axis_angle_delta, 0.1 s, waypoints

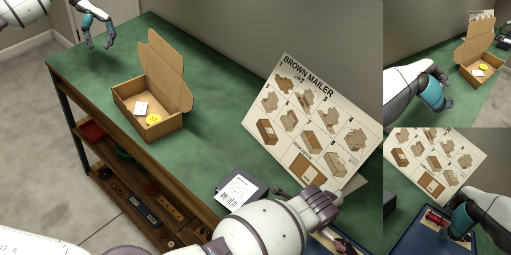R 867 -683 910, 6 -1 -100, 100 0 6, 47, tips 22 24 153, 30 92 155, 6 92 154. L 837 316 996, -38 -35 -85, -86 48 18, 37, tips 21 -29 153, 30 -87 154, 6 -87 154. Base. Camera 243 -848 1866, 46 50 -73, 73 -69 -1

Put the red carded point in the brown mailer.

right position: 0.4 0.0 -2.5; rotation: 0.20 -0.95 0.25 0.4; gripper: 4.7; thumb: 0.0 0.0 0.0; index: 0.0 -0.1 0.0; middle: 0.0 -0.1 0.0
left position: -0.1 0.0 0.0; gripper: 3.6; thumb: 0.0 0.0 0.0; index: 0.0 0.0 0.0; middle: 0.0 0.0 0.0
base: 0.0 0.0 0.0
